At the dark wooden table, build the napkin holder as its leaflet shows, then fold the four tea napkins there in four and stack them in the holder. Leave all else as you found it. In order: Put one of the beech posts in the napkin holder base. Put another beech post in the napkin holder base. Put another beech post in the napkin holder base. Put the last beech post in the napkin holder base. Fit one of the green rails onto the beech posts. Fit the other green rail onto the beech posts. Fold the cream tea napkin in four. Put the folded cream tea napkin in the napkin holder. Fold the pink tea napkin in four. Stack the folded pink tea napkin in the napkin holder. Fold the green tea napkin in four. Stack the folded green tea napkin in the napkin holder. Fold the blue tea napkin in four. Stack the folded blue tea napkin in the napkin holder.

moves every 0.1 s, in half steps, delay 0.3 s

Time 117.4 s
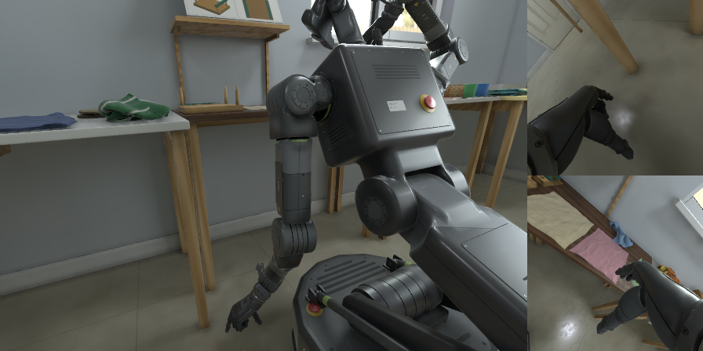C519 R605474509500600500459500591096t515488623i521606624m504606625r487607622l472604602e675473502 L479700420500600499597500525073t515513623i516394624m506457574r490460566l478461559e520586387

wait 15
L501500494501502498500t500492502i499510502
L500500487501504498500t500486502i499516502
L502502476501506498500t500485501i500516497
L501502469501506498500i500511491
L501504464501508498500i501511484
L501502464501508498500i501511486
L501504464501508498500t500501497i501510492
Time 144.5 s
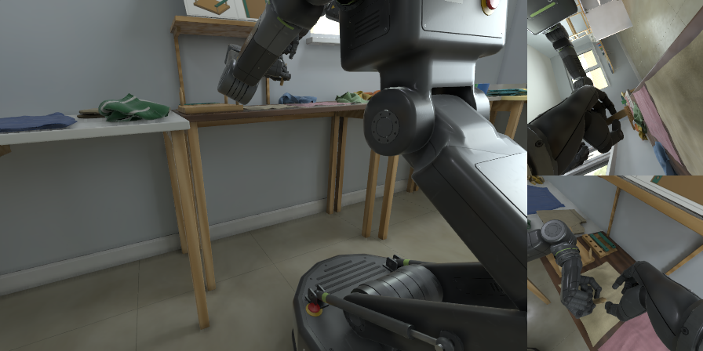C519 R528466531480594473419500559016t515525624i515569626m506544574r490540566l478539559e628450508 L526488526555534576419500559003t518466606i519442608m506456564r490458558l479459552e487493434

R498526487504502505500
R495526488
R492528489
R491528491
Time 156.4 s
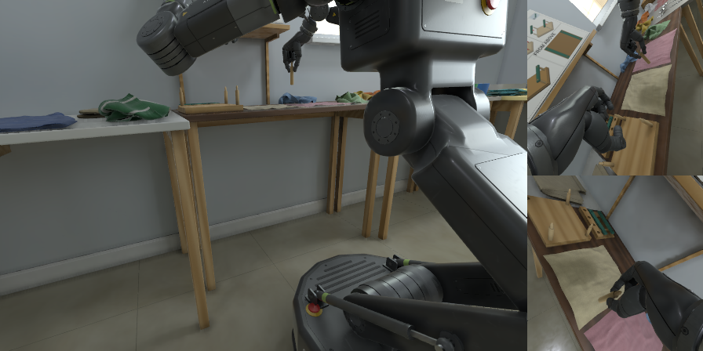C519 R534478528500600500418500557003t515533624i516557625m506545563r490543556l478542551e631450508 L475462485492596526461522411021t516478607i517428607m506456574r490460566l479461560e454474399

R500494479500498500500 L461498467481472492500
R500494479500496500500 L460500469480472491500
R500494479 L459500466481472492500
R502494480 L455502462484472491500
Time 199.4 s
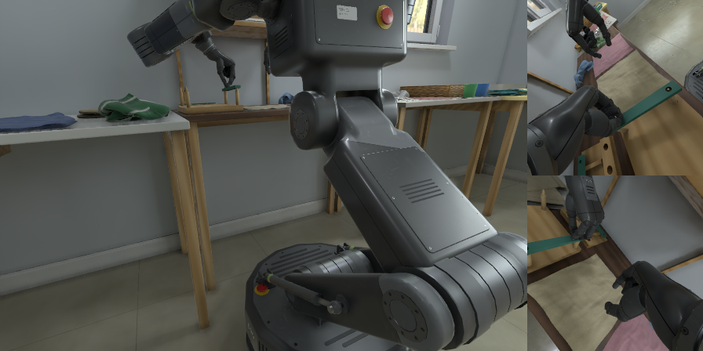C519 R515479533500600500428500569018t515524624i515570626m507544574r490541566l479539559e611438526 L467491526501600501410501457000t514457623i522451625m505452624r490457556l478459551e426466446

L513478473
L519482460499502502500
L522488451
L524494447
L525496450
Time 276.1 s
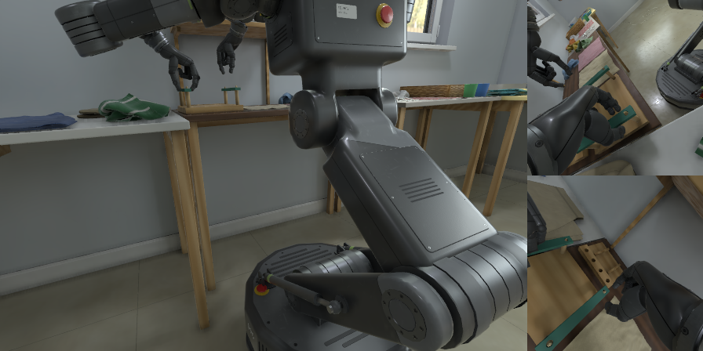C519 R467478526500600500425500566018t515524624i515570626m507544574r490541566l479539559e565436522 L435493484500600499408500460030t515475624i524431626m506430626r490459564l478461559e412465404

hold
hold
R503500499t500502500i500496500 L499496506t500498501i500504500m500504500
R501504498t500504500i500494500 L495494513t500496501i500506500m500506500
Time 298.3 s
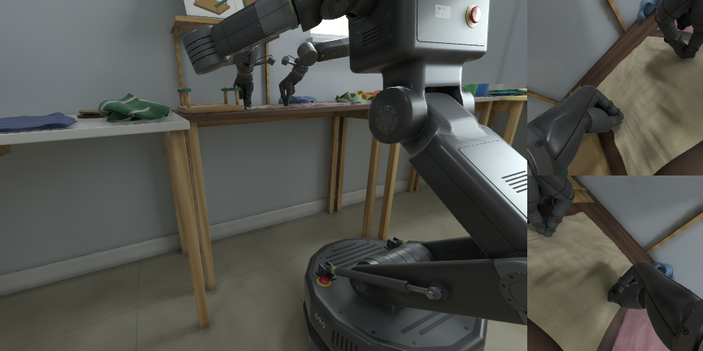C519 R530513547498600503441496580000t514541626i519548625m508547626r490543556l478542551e624454532 L487513528499600503521504402000t515455625i523450626m506455625r490457556l478458551e468474427

hold
R503490499 L501490498
Lt500502500i501500500m501495500r500500501l500500501
R502498501t501502499i505503501m499504500r500499504l501499503 Lr500501504l501501504
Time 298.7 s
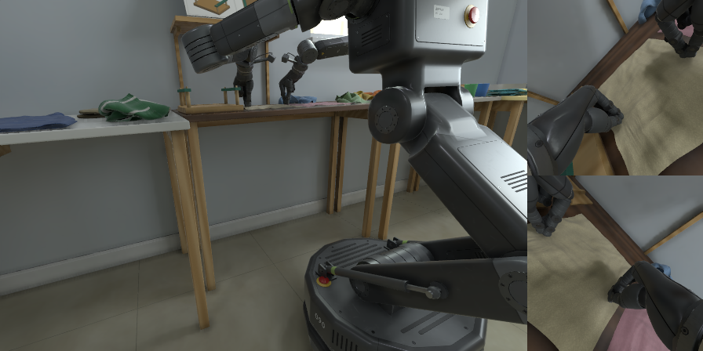C519 R530510547498600503441496581000t514541626i519548625m507547626r490543556l478542551e625452533 L487511528500600503521503402000t515455625i523450626m506455625r490457556l478458551e468473428

Rt501502498m498505500r500498506l501498505 Lr500502506l501502505
Rt501501498i503504501m499504500r500499504l501499503 Lt499499499i499502499m500499500r500501503l500501503
Rt501497499i503511502m500506501r500500502l500500502 L502498501t499503500i500497500m500495501r500500502l500500502
R500498500t501487500i503516502m500516501r500500502l500500502 L501498503t499515501i501487501m501483502r500500502l500500502
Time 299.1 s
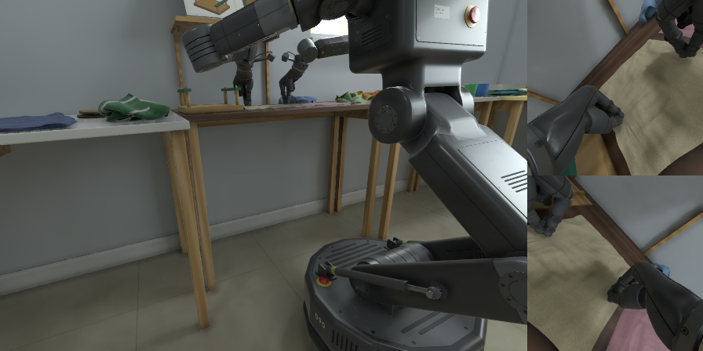C519 R530510547498600503441497581000t515540626i522549625m507549626r490542558l479541553e625452533 L487510528499600503521503402000t516456625i525449626m506451625r490458559l479459553e468473428

R501500503t501479500i502525501m500521500 L499498506t499525500i500480500m500478502
R499500506498498499500t500480499i500520499m500519499r500500502l500500502 L499498506497498501500t499522500i500480499m500479500r500500502l500500502
R499500506t500488499i499513498r500500502l500500502 L498500508i499487499r500500502
R499498506498500499500r500500502 L498500508r500500502l500500501
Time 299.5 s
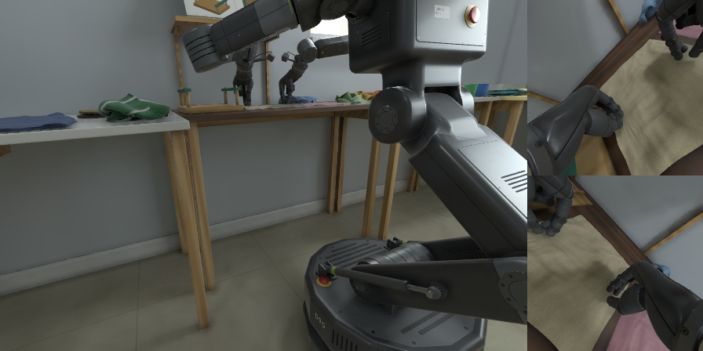C519 R530510548498600503441496581013t515533625i525560628m506561626r490541562l479540556e624452533 L487510528499600503521503402009t515465625i525441627m507440626r490459562l478460557e468473428

R499498506498500499500 L496500507498500499500i499498500
R500500504t500500501i499500500r500499501l500499501 L496498507r500501501l501501501
R497500505498500499500r500499501 L496498507498500499500r500501501
R499500506 L498498508497500501500
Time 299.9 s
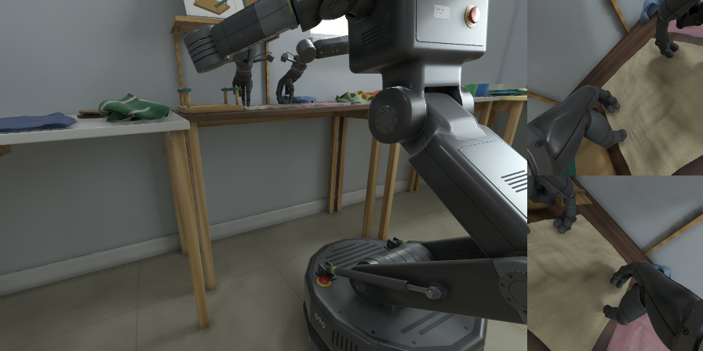C519 R529510549499600502440498580044t515517624i525576626m506576625r490541564l478540559e624452532 L486511530499600502522502402043t515482625i524424626m506424625r490459565l478460558e468473430

R499500506498500499500l501500500 L498498508
R499500506 L498498508
R500500504498500499500 L496498507
R501498503 L497498505498500499500
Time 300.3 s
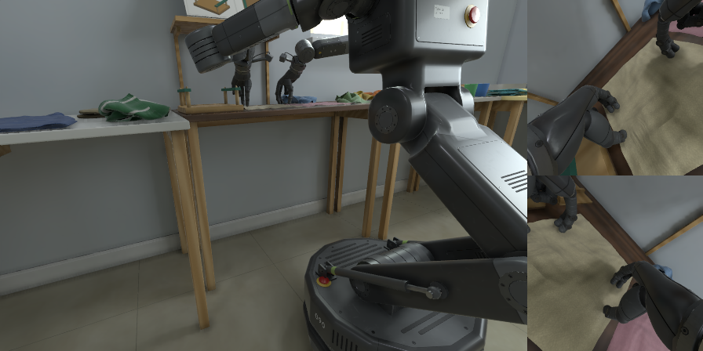C519 R528511550500600501440499580044t515517625i524576626m506576625r490540565l478539559e623452532 L485511531500600500522500402044t515483625i524424626m506424625r490460566l479461559e469473431

R502498501
hold
hold
hold
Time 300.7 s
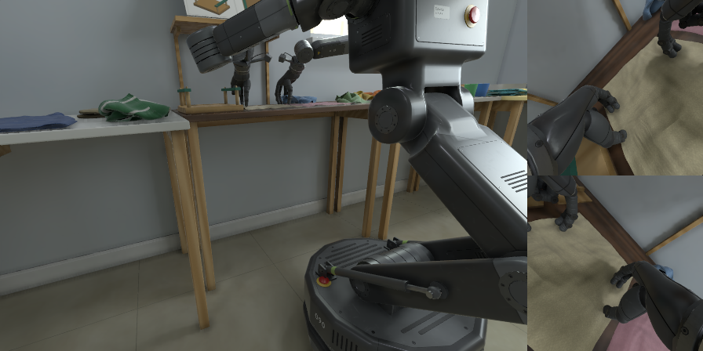C519 R528511551501600500440501580044t515517625i524576626m506576625r490540566l479539559e622452532 L484511533500600499522499402044t515483625i524424626m506424625r490460566l479461559e469473433

R503500499 L503500499
R503506499 L503506499
R503514499 L504514497
R504518497497502501500 L504518497
R504516497 L504516497
R504512497 L503512499
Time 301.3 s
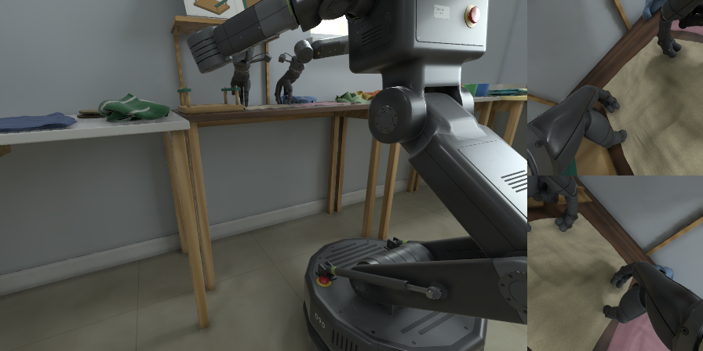C519 R528511551500600500440500580044t515517625i524576626m506576625r490540566l479539559e622452532 L484511533500600499522499402044t515483625i524424626m506424625r490460566l479461559e470473433

hold
Lm500499500
R503510499
Lt501500499i501499500
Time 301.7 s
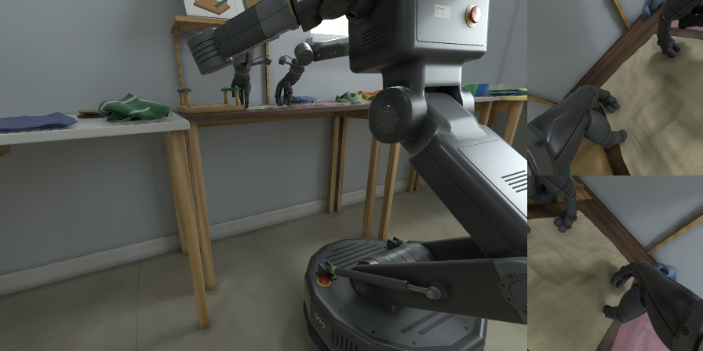C519 R528513551500600499441500581044t515518625i524576626m506577625r490540566l479539559e622454532 L484513533500600500522500402044t514483625i523425625m506424625r490460566l479461559e470474433

R503508499
Rt500500499 L504508497i501498500
L504508497t501499500m500498501
R504506497
Li500497501
Rt500500501i501500500
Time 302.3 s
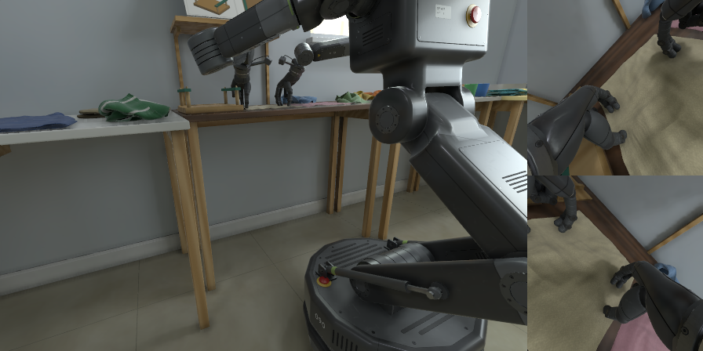C519 R528513551500600499441501581044t515517625i523576625m506576625r490540566l479539559e622454532 L484514533500600500522500402044t515483624i524425625m506425625r490460566l479461559e470474433

Ri501500500m500500501 Lt501499501
Lm500498501
R504506497500500500500 L502508496499500502500
R504508497502500501500 Li501497500
Ri499500500
hold
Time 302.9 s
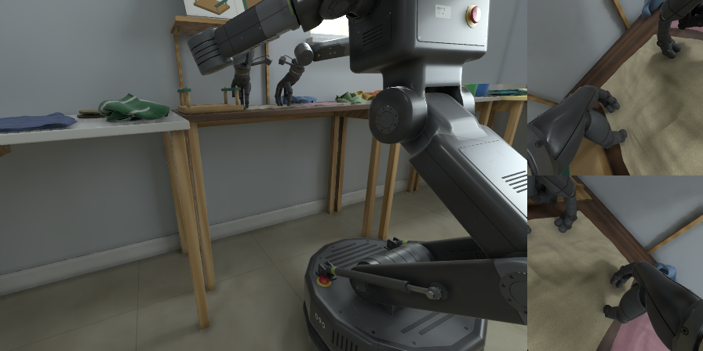C519 R528513551500600499441500581043t515518625i524576625m506576625r490540566l479539559e622454532 L484513533500600500522500402043t515482625i523424626m506424625r490460566l479461559e470474433

Li500501500
Li499502500
Rm500501500
Rt500499499
Li500501500
Lt500501500
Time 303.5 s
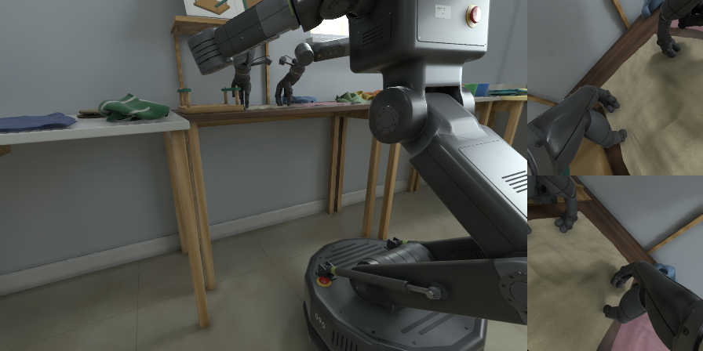C519 R528513551499600500441499581043t515518625i523576625m506576625r490540566l479539559e622454532 L484513533499600500522500402044t515482625i524423626m506423625r490460566l479461559e470474433

Rt500499500 Li500501500
hold
Rt500499501 Lt500501499
Rt500503501i500496500m500496500 Lt500495500i500505500m500504500
Rt500504501i500495500 Lm500505500
Rt500504500m500495500 Li500506500m500505500
Rt500505500i500495500m500495500 L501510498t500495500i500506500m500505500
Ri500495500m500495500 Lt500495500i500506500m500505500
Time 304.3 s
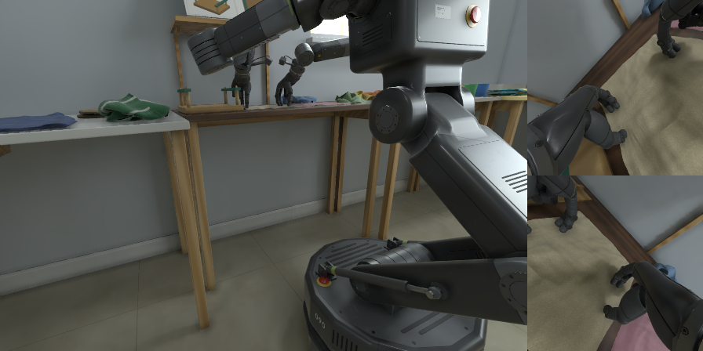C519 R528513551499600500441499581042t515518624i523575625m506576625r490540566l479539559e622454532 L484513533499600501522501402043t515482624i524424626m506424625r490460566l479461559e470474433

Rt500505500i500495500m500495500 Lt500495500i500506500m500505500
Rt501505500i500495500m500495500 Lt500494500i500507500m500505500
Rt501506500i500495500m500495500 Lt501494500i500507500m500505500
Rt501506500i500495500m500495500 L502510496t501493500i500507500m500505500
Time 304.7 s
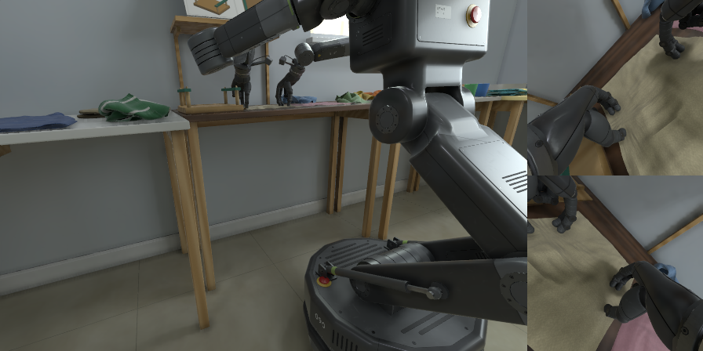C519 R528513551499600500441500581034t514520624i523568625m506569625r490540566l479539559e622454532 L484513533499600500522501402034t515479625i524430626m506431625r490460566l479461559e470474433

R504506502t500507500i500495500m500495500 Lt501493499i499508499m500505500
Rt500507500i500494500m500495500 Lt500492499i499509499m500505500
Rt500508500i500494500m500495500 Li499504499m500506500
Rt500508500i500494500m500495500 Lt500494500m500506500
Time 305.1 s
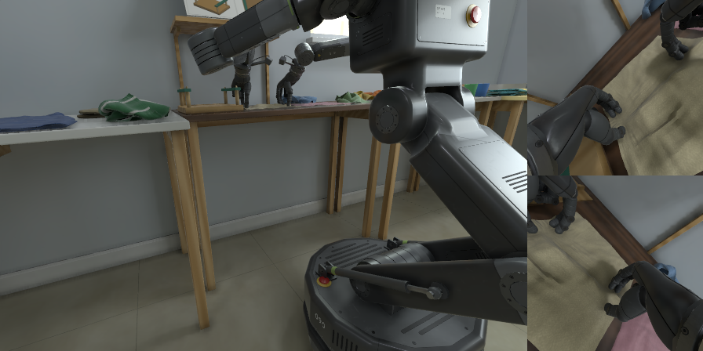C519 R528513551499600500441500581026t515522625i524563626m506563625r490540566l479539559e622454532 L484513533499600501522501402023t515475625i525436626m506438625r490460566l479461559e470474433

Rt500508499i500494500m500495500 Lt500494500m500506500
Rt500509499i500493499m500495500 Lt500494500m500506500
Rt500508499i500493499m500494500 Lt500493500m500506500
Rt500507500i500494499m500494500 L499508497t500491499m500506499
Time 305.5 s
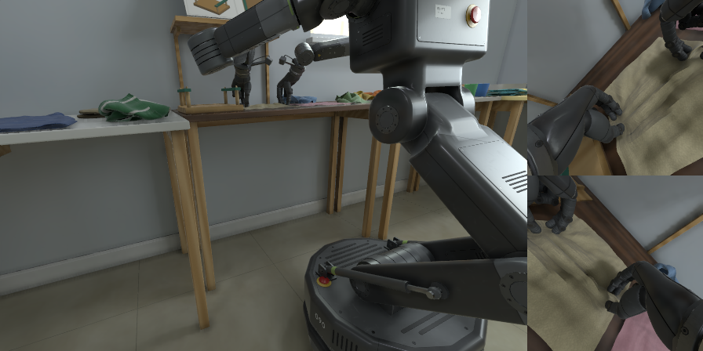C519 R528513551499600500441500581014t515528625i524556626m506557625r490540566l479539559e622454532 L484513533499600501522501402012t515470625i524441626m506444626r490460566l479461559e470474433

R503508499t500501500m500494500 Lt500490499
Rt501509497i498495498m499496498
Rt502519494i497492497m499492496r500500498l500500498 L501510498t500488496i499505498m499505497
Rt503527490i496489495m499489493r500500497 L501510498t501479492i499510497m498509495r500500497l500500498
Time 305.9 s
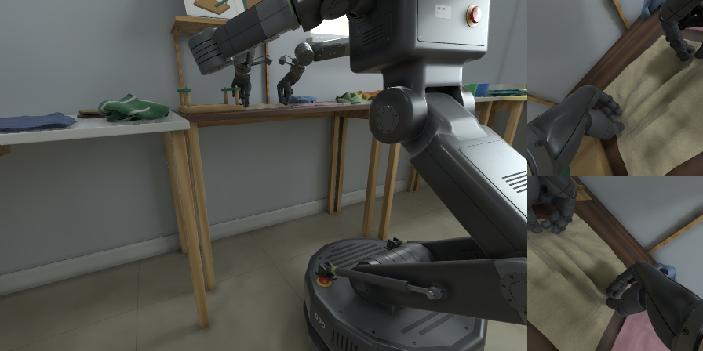C519 R528513551499600500441500581002t514533625i525551626m507551626r490540566l479539559e622454532 L484513533499600500521500402006t515466626i524440626m507451626r490460566l479461559e470474433

Rt504527490l501500497 Lt502474489i498511496m498513493
Rr500500497 L501508498r500500497l501500497
Rm503491495r500500497l501501497 Lt501484493i499506498r500500497
Rr500500497 Lr500500497l501499498
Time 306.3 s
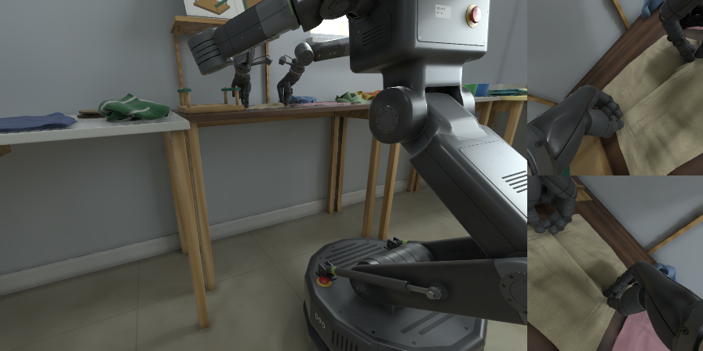C519 R528513551499600500441499581000t514535625i525547625m505549625r490540564l479539558e622454532 L484513533499600500522500402000t516462625i523446624m506451626r490460565l479461559e470474433

Rr500500497l500500498 L501506498r500500497l500500498
Ri495492496m501490494r500501497l500500498 L501508498r500500497l500500498
Rl500500498 Ll500500498
Rl500501498 Lr500499498l500499498
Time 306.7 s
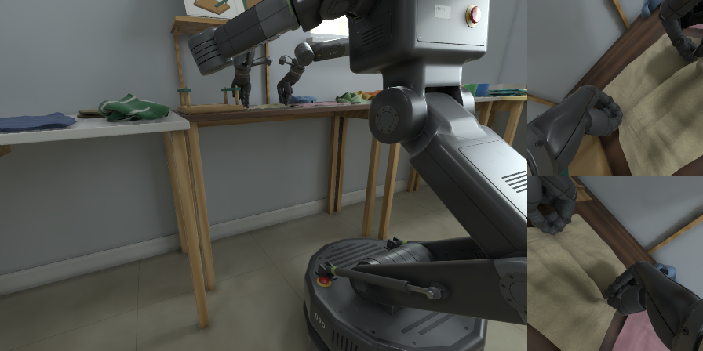C519 R528513551499600500441500581000t513535625i526546624m504549625r490540560l479540555e622454532 L484514533499600500522500402000t517454623i523447624m506457623r490460561l479461556e470474433

Rr499501498 Ll500499498
Rl500501499 L501510498r500499498
Rr499501499l500501499 Lr499499499l500499499
Rr500502499 Lr499499499
Rl500501500 Lt501484493r499498499l500499499
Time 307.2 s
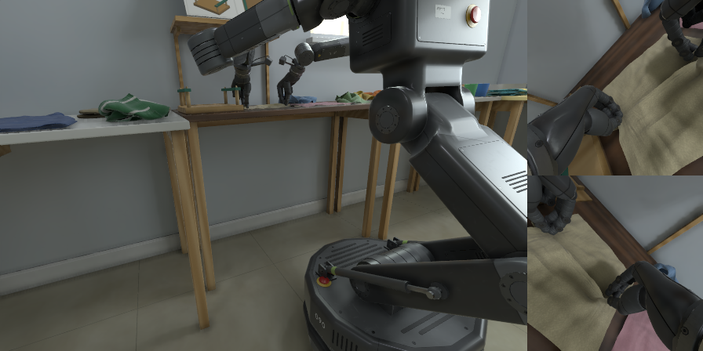C519 R528513551499600500441499581000t514536625i525547624m506549625r490542557l479541551e622454532 L484514533499600501522501402000t517454623i523447624m506457623r491459558l479460552e470474433

Rr500501500 L502508496
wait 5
R504502502 L501504498
R504496502 L501496498
R504488502 L501488498
R504478500 L504478497500500500500
R505468498 L504466497
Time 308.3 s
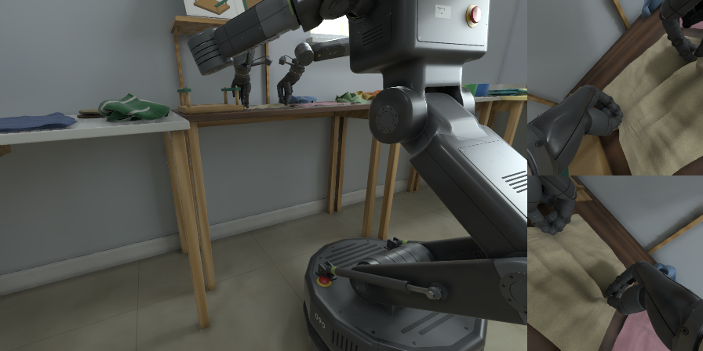C519 R528513551499600500441500581000t514536625i525547624m506549625r490543556l478542551e622454532 L484514533499600500522501402000t517454623i523447624m506457623r490457556l478458551e470474433

R504462497t503522491 L504460497
R504460497 L501460498
R501464498 L503464499
R503476499 L503476499m500502497
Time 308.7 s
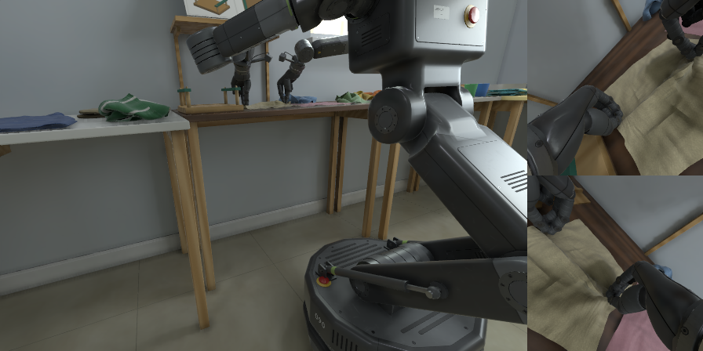C519 R528509551499600500441500581000t514539624i523543623m506550625r490543556l478542551e623452532 L484510533500600500522500402000t517453622i524446625m506458623r490457556l478458551e469473433

hold
R503496499 Lt500488495i498506498m500500498r500499499l500499499
Lt498498499i499502499m499497501r500499498l500499498
Lt497504500i500499500m499495502r500499499l500500499
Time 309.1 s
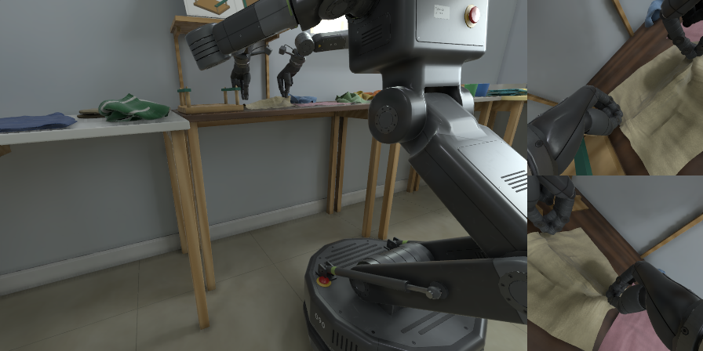C519 R528504551499600500441500581000t514539624i523543623m506550625r490543556l478542551e623449532 L484504533500600500522500402000t517453622i524446625m506457623r490457556l478458551e469471434

Lt497505501i500497501m500495503
Lt497516503i502485503m500489504r500500503l501501501
Lt497533505i501470503m500469507r500506527l504507512
Lt497547503i499465501m499451505r498484559l503502539
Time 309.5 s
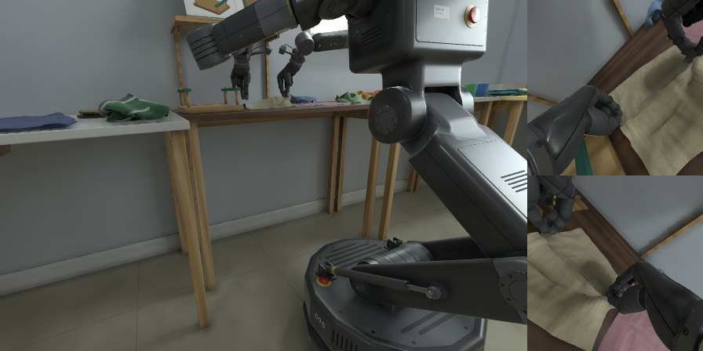C519 R528504551499600500441500581000t514539624i523543623m506550625r490543556l478542551e623448532 L484504533500600500522500402000t517454622i524443625m506455623r490456555l478458549e469471434

Lt500540498i498468496m498455499r495448562l497472556
Lt501526496i496479495m498473497r498438537l488436540
Lt501514496m499489497r500458508l492442514
Lm500494498l498468495
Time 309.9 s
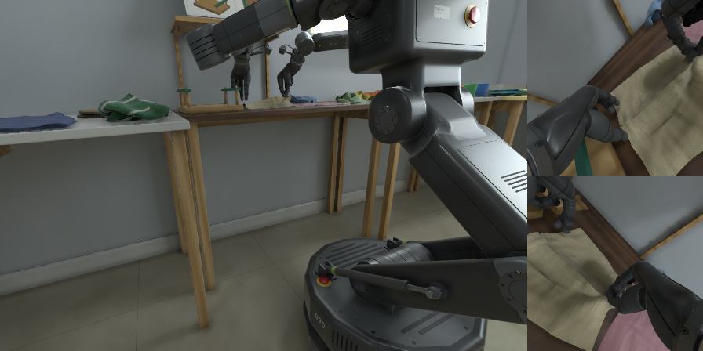C519 R528504551499600500441500581000t514539624i523543623m506550625r490543556l478542551e623448532 L484504533500600500522500402066t514493627i524409628m505415630r489455602l483465578e469471434

Lt500503499i499500500r500489498l501490495
Lt500494501i500505501m500499499r500497499l501500500
Lt500487502i500512502m500507500r500505499l500508503
L504498500t500484501i500516501m500512500r500510499l500512503
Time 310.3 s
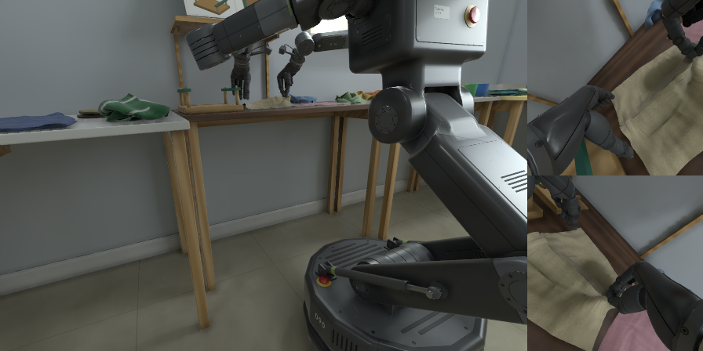C519 R528504551499600500441500581000t514539624i523543623m506550625r490543556l478542551e623448532 L484504533500600500522500402096t515512623i521394624m504395626r488400623l472404607e469471434

L508498502t500487500i500513500m500512500r500511500l500510502
L511500501t500489500i500511500m500511500r500512500l500505500
L511500501i500512500m500512500r500512500l500504500
L511502501t500493500i500505500m500512500r500512500l500504500
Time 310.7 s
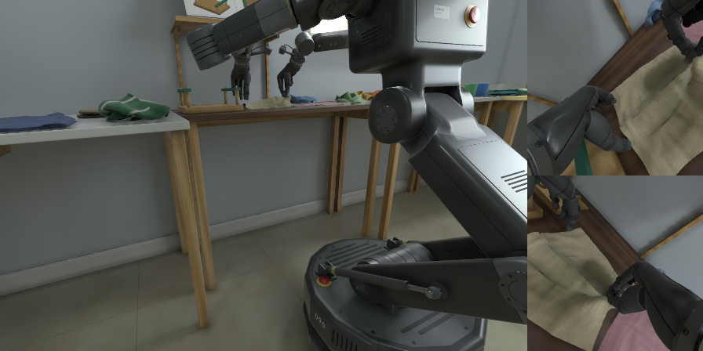C519 R528504551499600500441500581000t514539624i523543623m506550625r490543556l478542551e623448532 L484504533500600500522500402077t515498625i521409626m504404625r488405621l473414609e469471434

L511502501i500505500m500506500r500505500
L509504500t500496500m500505500r500504500
L507504499t499500500i500501500m500501500
L507506499t500493499i500504499m500503499
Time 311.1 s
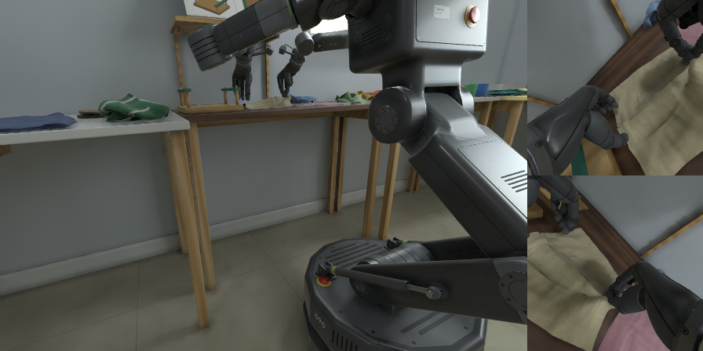C519 R528504551499600500441500581000t514539624i523543623m506550625r490543556l478542551e623448532 L486505533500600500522500402054t515488624i521420625m504418626r488420622l473419609e469471435

L506506501t500499500i500501500m500501500
L504506500t501492500i500504500m500503500
L504506500t500501500i500499500m500501500
L504506497t500502500
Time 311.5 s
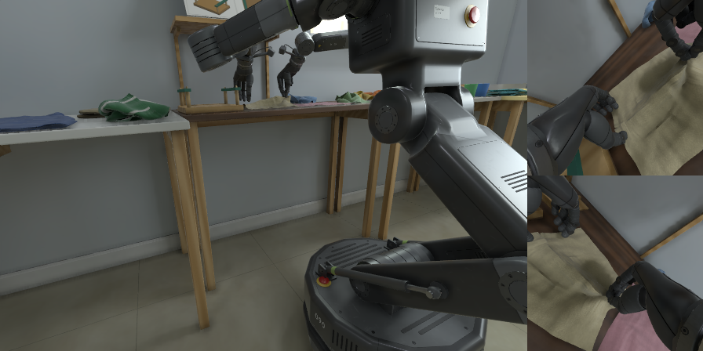C519 R528504551499600500441500581000t514539624i523543623m506550625r490543556l478542551e623448532 L487506533500600500522500402046t515483624i521424625m504421625r488422622l473420609e470472435

L504508500
L503506499
L503506499
L503506499
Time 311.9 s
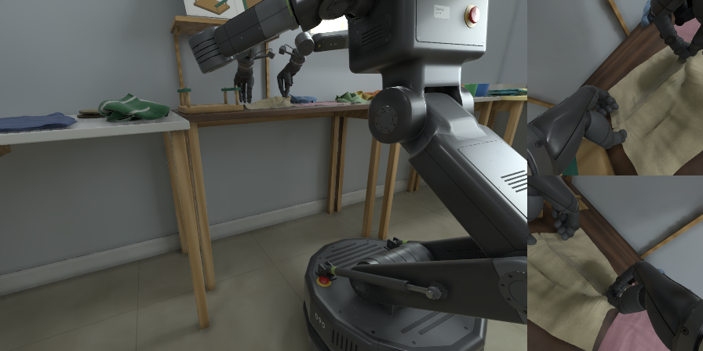C519 R528504551499600500441500581000t514539624i523543623m506550625r490543556l478542551e623448532 L487508534500600500522500402045t515483624i521423625m504423625r488422622l473420609e470472435

L503506499
L503504499
hold
hold
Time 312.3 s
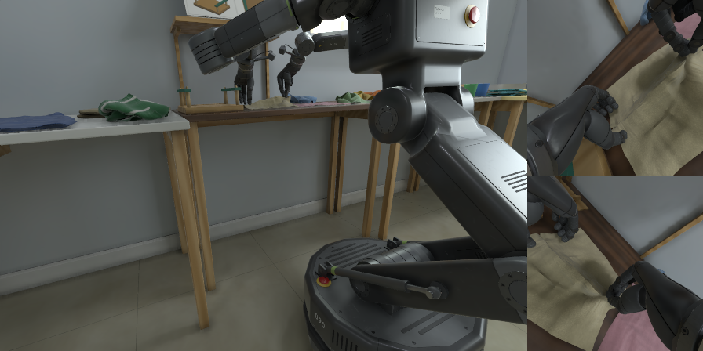C519 R528504551499600500441500581000t514539624i523543623m506550625r490543556l478542551e623448532 L487510534500600500522500402047t515484624i521423625m504423625r488422622l473420609e470473435

hold
L503500499
L503508499
L503516499501500498500
L503520499
L503518499
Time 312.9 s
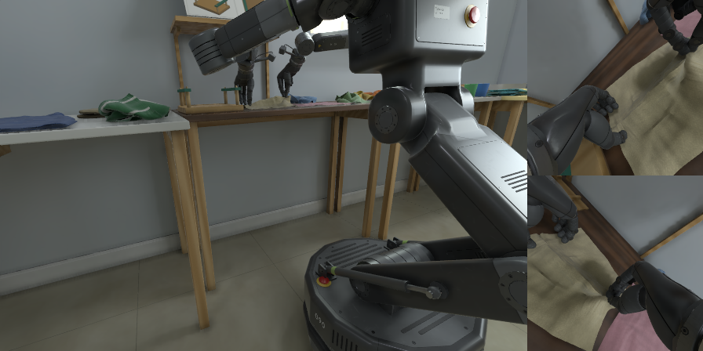C519 R528504551499600500441500581000t514539624i523543623m506550625r490543556l478542551e623448532 L487510534500600500522500402047t515484624i521423625m504423625r488422622l473420609e470474435

L501514498502500501500
L501514498
L501512498
L501510498
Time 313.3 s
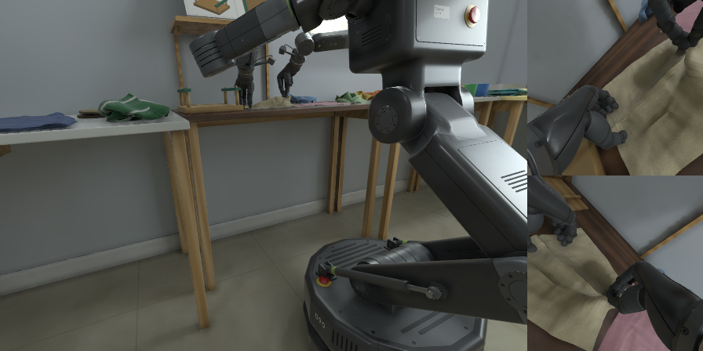C519 R528504551499600500441500581000t514539624i523543623m506550625r490543556l478542551e623448532 L488513534500600501522501402047t515484624i521423625m504423625r488422622l473420609e471475434

hold
L502508496t500499501
L502506496
hold
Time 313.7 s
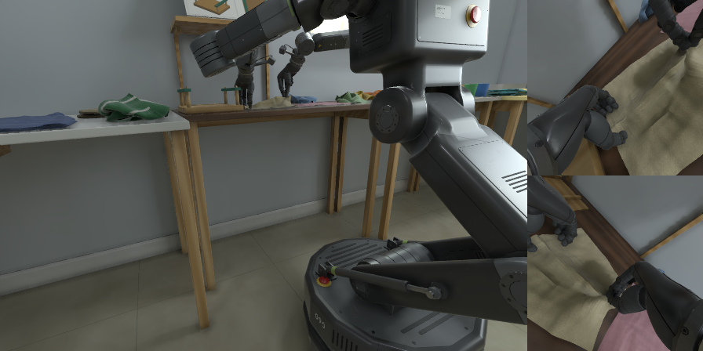C519 R528504551499600500441500581000t514539624i523543623m506550625r490543556l478542551e623449532 L488513534500600501522501402047t515485624i521423625m504423625r488422622l473420609e471475434

hold
hold
L501506498497500501500
hold
L503508499
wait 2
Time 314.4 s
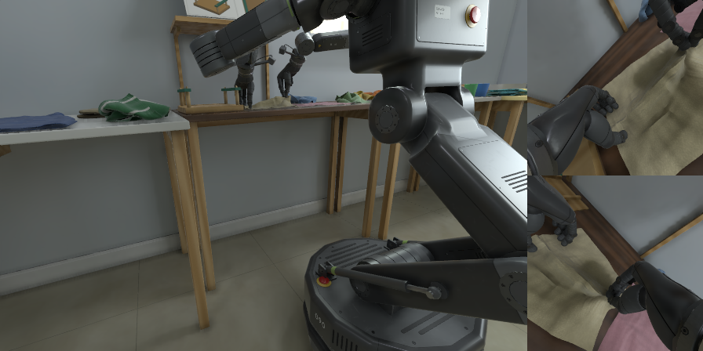C519 R528504551499600500441500581000t514539624i523543623m506550625r490543556l478542551e623449532 L488513534501600500522500402047t515484625i521423625m504423625r488422622l473420609e471475434

L502506496m500499501
Lt499499500
Lt499499499
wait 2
Lt500499500r500501500
Lt500495500i500504500m500504500r500505500l500504500
L502508496
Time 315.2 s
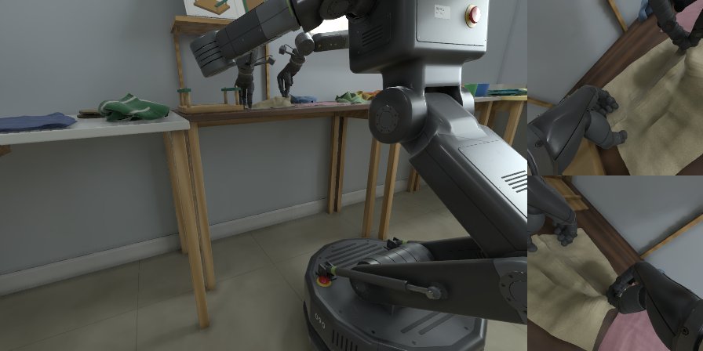C519 R528504551499600500441500581000t514539624i523543623m506550625r490543556l478542551e623448532 L488513534500600500522500402046t515484624i521423625m504423625r488422622l473420609e471475435

Li500504500m500505500r500505500l500504500
Lt500496500i500504500m500504500r500505500l500504500
L503508499i500504500m500504500r500505500l500504500
Lt500496500m500504500r500505500l500504500
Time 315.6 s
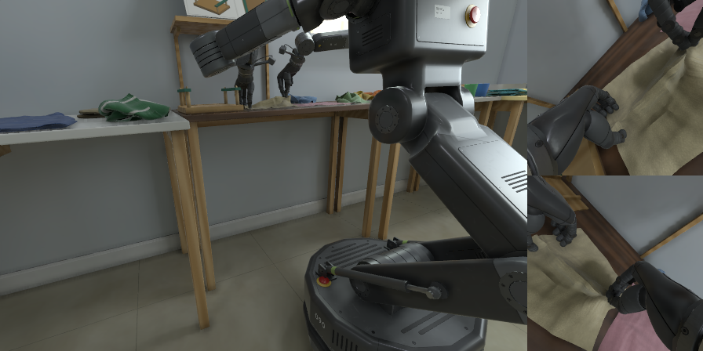C519 R528504551499600500441500581000t514539624i523543623m506550625r490543556l478542551e623448532 L488513534500600500521500402041t515482624i521426625m504426625r488426622l473424609e471475435

Lt500495500i500504500m500504500r500505500l500505500
Lm500504500r500505500l500505500
Lt501495500i500504500m500504500r500505500l500505500
Lt501494500i500504500m500504500r500505500l500505500
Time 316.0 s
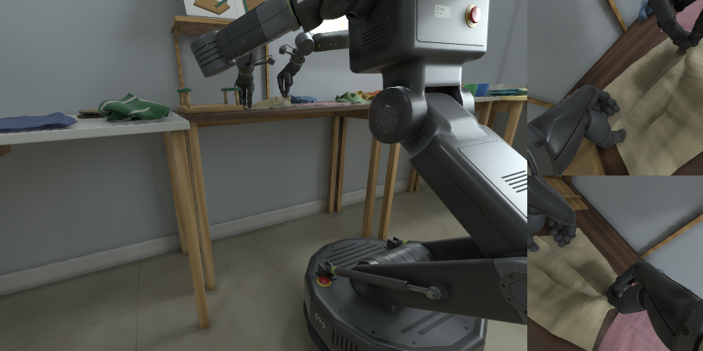C519 R528504551499600500441500581000t514539624i523543623m506550625r490543556l478542551e623448532 L488513534500600500522500402036t514481624i521430625m504431625r488433622l473428609e471475435

Li500504500m500504500r500505500l500505500
L501506498t501494500i500504500m500504500r500505500l500505500
Lt501493499i500504500m500504500r500505500l500506500
Lt501498499i500504500m500504500r500506500l500506500
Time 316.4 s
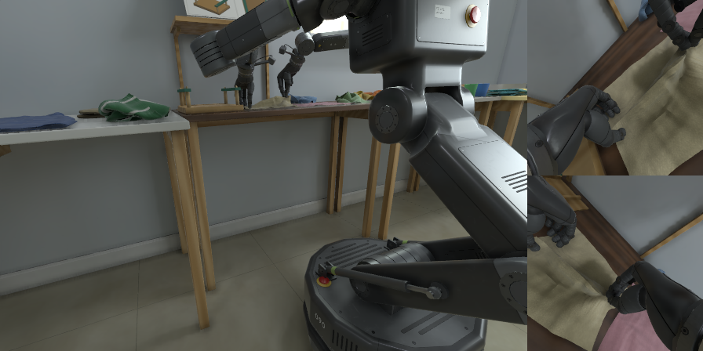C519 R528504551499600500441500581000t514539624i523543623m506550625r490543556l478542551e623448532 L488513534500600500522500402028t514478625i521435625m504436625r488439622l472435609e471475435

Li500504500m500504500r500506500l500506500
Lt500501500i500504500m500504500r500506500l500506500
L503508495i500505500m500504500r500506500l501506500
Li500505500m500504500l501506500
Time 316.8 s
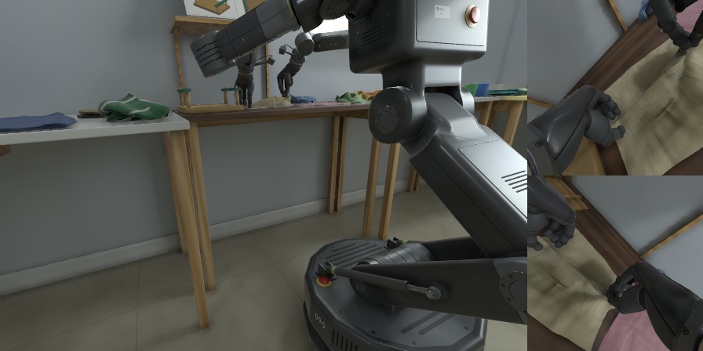C519 R528504551499600500441500581000t514539624i523543623m506550625r490543556l478542551e623449532 L487513534500600500522500402020t515475624i521439625m504441625r488446622l472442609e471475435

Li500505500m500505500
Li500505500m500505500
Li500505500m500505500
Li500505499m500505500
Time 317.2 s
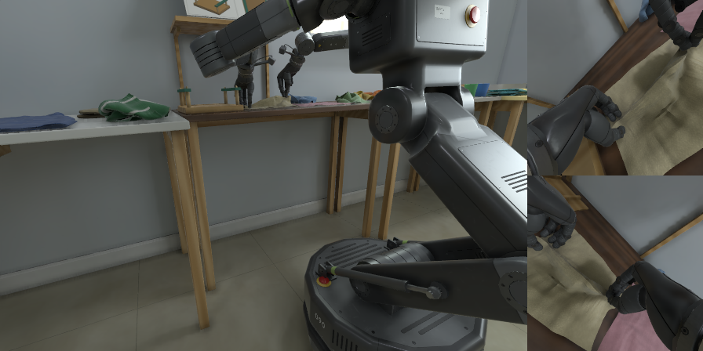C519 R528504551499600500441500581000t514539624i523543623m506550625r490543556l478542551e623448532 L487513534500600501522501402016t515475624i521444625m504446625r488452622l472450610e471475435

L505510496i500506499
Lt500490499i500503499m500500499
Lt501483497i500506498m500501499
Lt502475493i499509496m500503498
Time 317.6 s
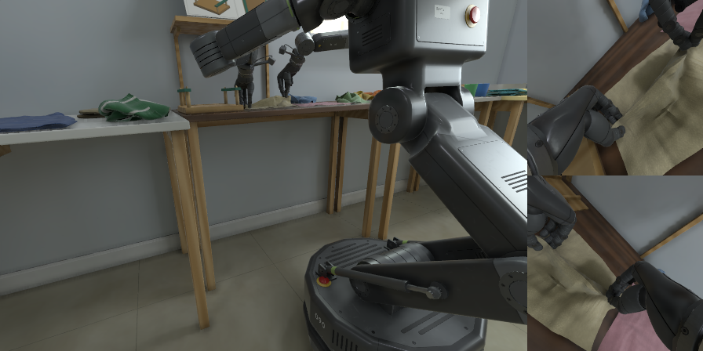C519 R528504551499600500441500581000t514539624i523543623m506550625r490543556l478542551e623448532 L487513534500600501522500402009t515475624i521450625m504453625r488453622l473451610e471475435

Li499509496m500504498
L501506498t502480494i499510496m500505498
L501506498
Lt502480493i498511495m501506498
